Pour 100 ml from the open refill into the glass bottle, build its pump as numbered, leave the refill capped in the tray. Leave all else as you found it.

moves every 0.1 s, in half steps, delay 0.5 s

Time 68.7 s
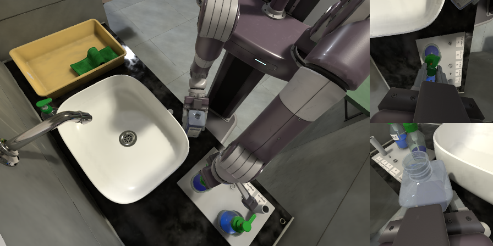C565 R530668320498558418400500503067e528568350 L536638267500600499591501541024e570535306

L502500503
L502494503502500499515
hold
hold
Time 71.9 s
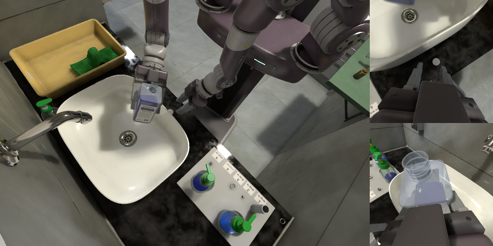C565 R484629316488549414404471498067e497532372 L512661341442581493493504600044e549547347

hold
hold
hold
hold
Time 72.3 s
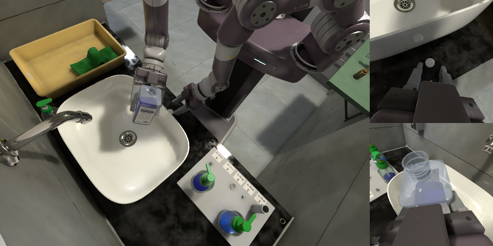C565 R484629316487549413404471498067e497533372 L509671344440579492487500599044e546556349

R504496499 L502498499
L500498497
hold
hold
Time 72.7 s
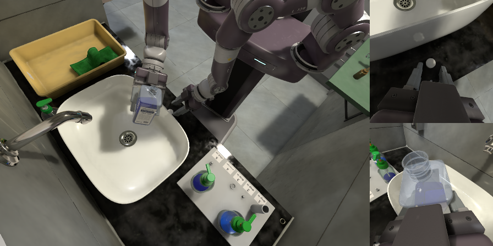C565 R484629316487548413404471498067e497533372 L509671343439579492487500599044e546557348

L494502499
L486508498
L478518496
L472522496
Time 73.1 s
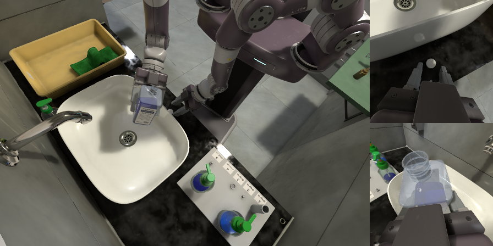C565 R485629316487549413404471498067e497533371 L509671343439579492487500599044e546556348

L476520495
L486516498
L494508499
hold
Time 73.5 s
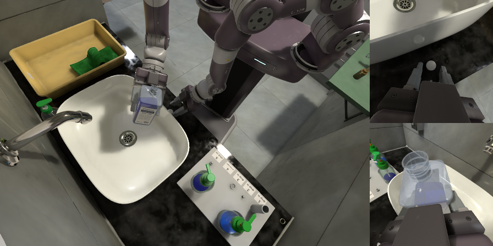C565 R485629316487549413404471498067e497533371 L507673342440579492487500599044e545559348

L503498500
L503498500501500502476
hold
hold
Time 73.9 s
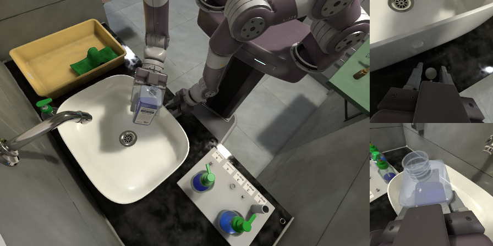C565 R485629316487549413404471498067e497533371 L502677342440579492487500599044e544563348

hold
L504496502
R501496502500500503500 L510488503498500501490
R500494500499502506500 L520476503
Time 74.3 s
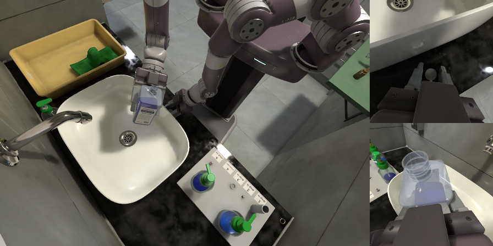C565 R485629316487548413404471498067e497533371 L502677342439579492487500599028e544563347

L536454506
R503496500500500503500 L549434506
L546416506
L537404503
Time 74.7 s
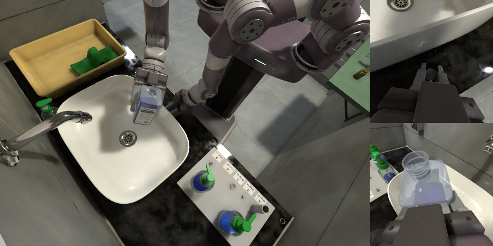C565 R485629316487548413404471498067e497533371 L502677342439579492487500599028e545562348

L523396498
L515394489500500503500
L510396473497502507500
L505398459497502512500
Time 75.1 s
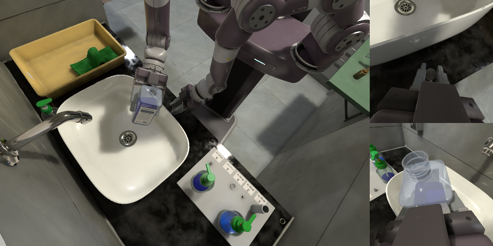C565 R484629315486548413405469498067e498533371 L510666343439579492487500599028e549549348

L495400452497502512500
L482402451495502514500
L471402457495504514500
L463402460496504515500
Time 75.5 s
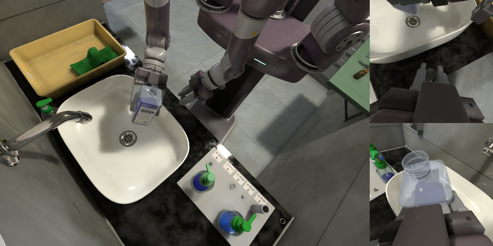C565 R484629315486548413405469498067e498533371 L514644341438578492487500599028e559528347

L462402461496502515500
L459404463495502514500
L447416474495502516500
L437432489493502517500
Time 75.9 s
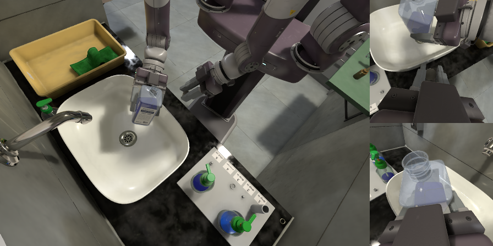C565 R484629315486548413405469498067e498533371 L512622331430571491489502599028e572513342

L447454499493502515500
L466474505497502510500
L485488503499502506500
hold
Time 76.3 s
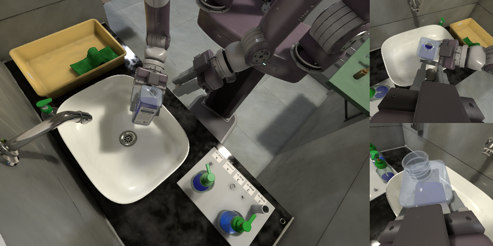C565 R484629315486548413405469498067e498533371 L503602323423563490491504600028e580505342

hold
hold
hold
hold
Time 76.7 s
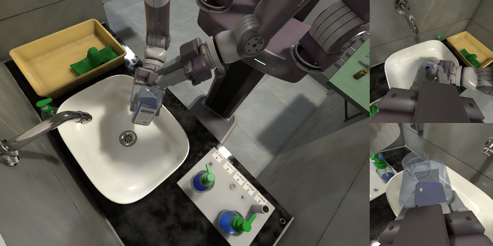C565 R484629315486548413405469498067e498533371 L493593323418556490492507599028e578505343

L502498503
L504498505
hold
hold
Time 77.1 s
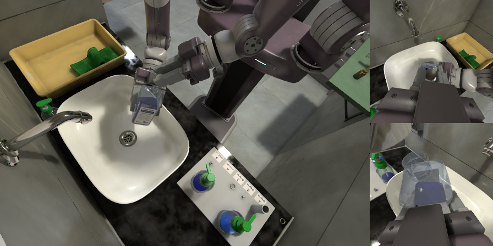C565 R484629315486548413405469498067e498533371 L493593323418556490493507599028e578505343

hold
L499502496
L497504490
L495506489
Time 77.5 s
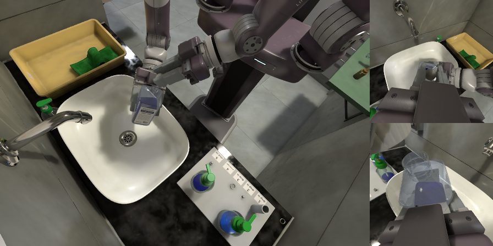C565 R484629315486548413405469498067e498533371 L493593323418556490492507599028e578505343

L496508491
L497510492
L498510497
L497510500
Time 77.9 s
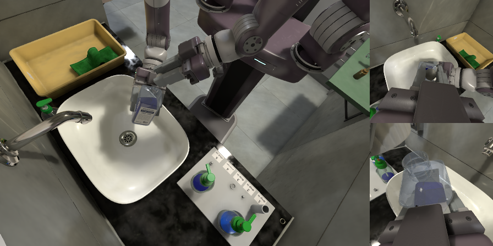C565 R484629315486548413405469498067e498533371 L493594322418556490493507599028e578506343

L498510501
L500510500
L500508500
L500510500
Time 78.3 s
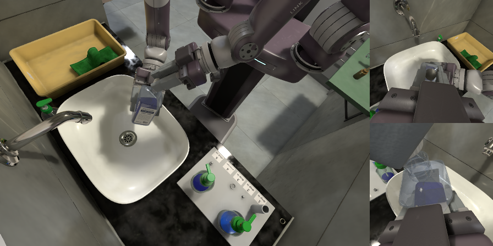C565 R484629315486548413405469498067e498533371 L491596320418556490493507599028e575508341

L500512500
L500512500
R504490502
hold
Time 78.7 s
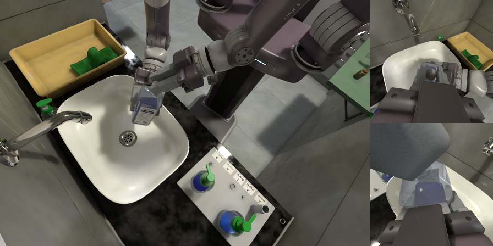C565 R484629315486548414405469498067e498533371 L490598320417555490493507599028e574509340

hold
L503500500
L503494500
L503494500
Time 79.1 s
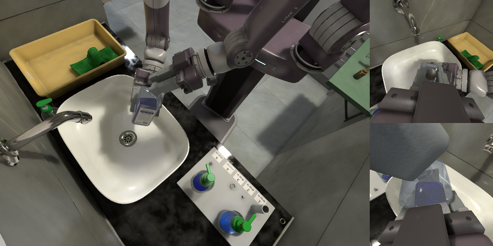C565 R484630315486549414405470498067e497533371 L490599320417555490493507600028e573510340

L500496500
L499500498
L499506498
L499508498
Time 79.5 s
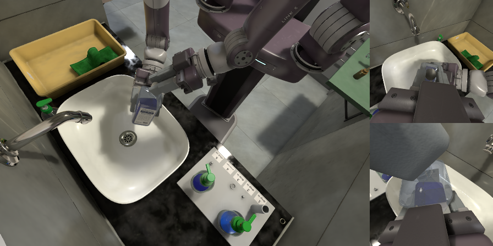C565 R484630315486548414405469498067e498533371 L490599320417555490493507600028e574509340

L500510500
L500510500
hold
hold
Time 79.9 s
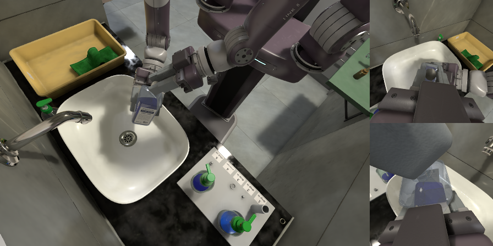C565 R484629315486549414405469498067e498533371 L490598320417556490493507600028e573509340

L501502502
L502496503
L501494502
L498496501
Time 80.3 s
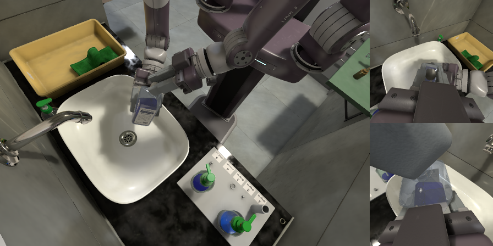C565 R484630315486549414405470498067e497533371 L489599320417555490493507600028e573510340

L498500501
L501502502
L501502502
L503504500
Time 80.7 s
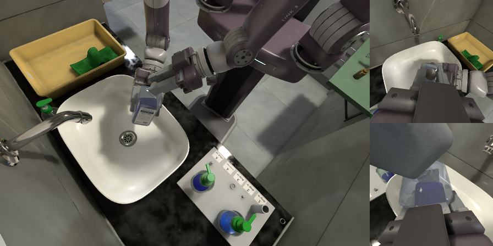C565 R484629315486548413405469498067e498533371 L490598320418556490492507599028e574509341

L502504499
L502504499
hold
hold
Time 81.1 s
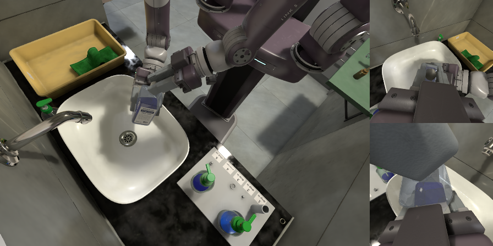C565 R484629316486548413405469498067e498533371 L489599320418556490492507599028e573509340

hold
L504498502500500500516
hold
hold
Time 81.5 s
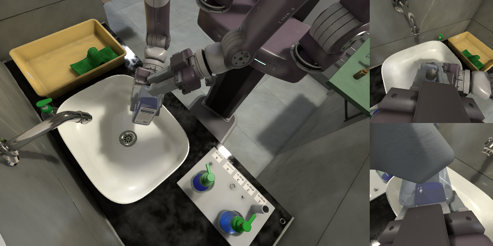C565 R484629315486548413405469498067e498533371 L489600320418556490493507599028e572510340

hold
L503494500510494500500
L507488503528482497500
L508484504547468493500
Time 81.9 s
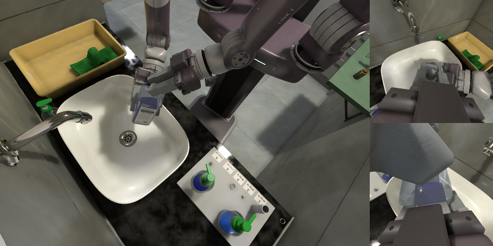C565 R484629316486548413405469498067e498533371 L489600320417556490493506600044e572510340

L509482506562456490500
L510486503565446487500
L506494498561438485500
L506500498554434486500
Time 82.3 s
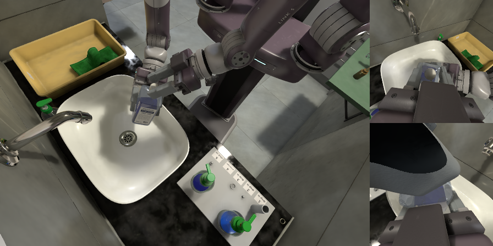C565 R484629316486548413405469498067e498533371 L489600320418557491489501599044e573509340

L504502499547430486500
L503502498539432489500
L506502498531444492500
L507502500524450495500
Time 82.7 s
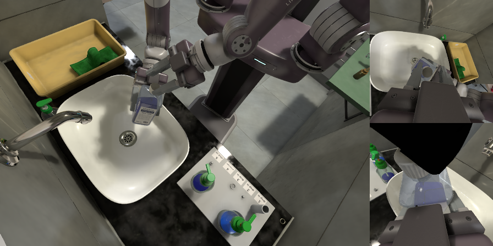C565 R484629316486548413405469498067e498533371 L491597320427567490455462581044e574504342

L507500500524446495500
L504500499533434498500
L503502500543426498500
L504502502549424499500
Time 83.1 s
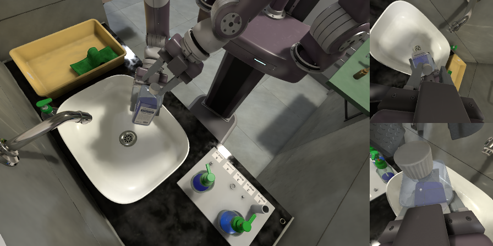C565 R484629316486548413405469498067e498533371 L491598319441578482421448533044e574505345

L505500504553424501500
L504500505554422500500
L505500506548428498500
L505500504531446495500
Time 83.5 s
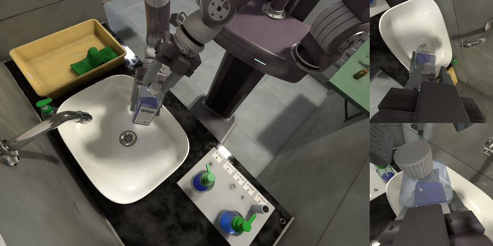C565 R484629316486548413405469498067e498533371 L492598319453585477416449484044e572508346

L503498500516466495500
L503500500506484498500
hold
hold
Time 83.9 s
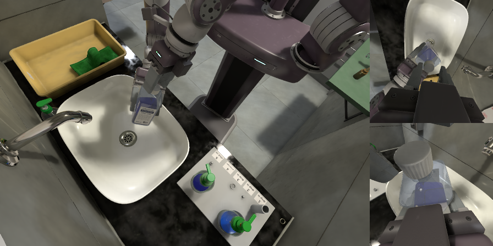C565 R484629316486548413405469498067e498533371 L492599320464593488443469424044e569510344

L503506500
L501514502
L501518502
L501518502
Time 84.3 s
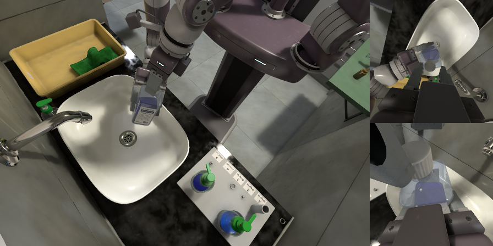C565 R484629316486548413405469498067e498533371 L492599320469595492461480410044e568510343

hold
L503500500
L503498500
L503498500500500500476
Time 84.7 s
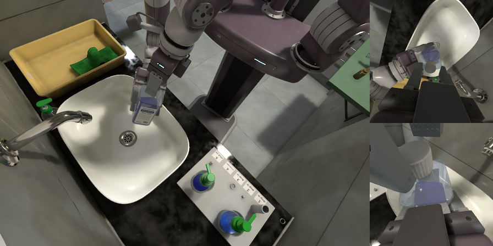C565 R484629316486548413405469498067e498533371 L492601320469595492461479410044e567511343

hold
hold
hold
hold
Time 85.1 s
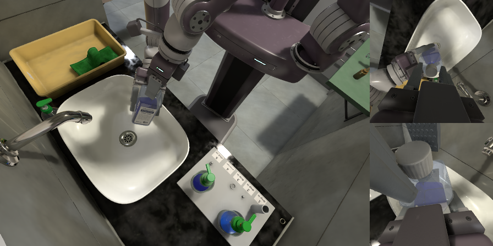C565 R484629316486548413405469498067e498533371 L492603320469595491461479410044e566512343

L503500500
L503500500492522499500
L503500500479562495500
L503500500471592491500
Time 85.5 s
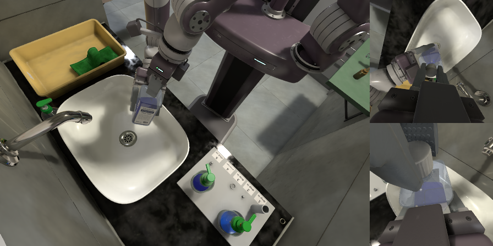C565 R484629316486548413405469498067e498533371 L492603320469595491461479410028e566512342

L503500500467602489500
L501500502469602491500
L502500503469602491500
L504500502469602491500
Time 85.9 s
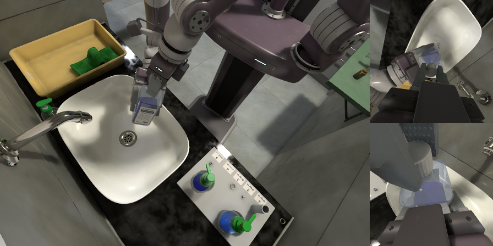C565 R484629316486548413405469498067e498533371 L492603320469595491449476417028e566512343

L504500502469602491500
L503500500469604491500
L503500500467604489500
L504500502467602489500
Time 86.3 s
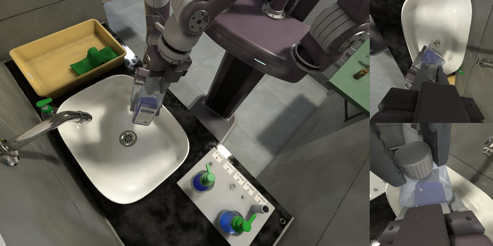C565 R484629316486548414405469498067e498533371 L491604320469595491407468482028e566512343

L504500502470602490500
L504500502470602490500
L504500502467602489500
L504500502467602489500
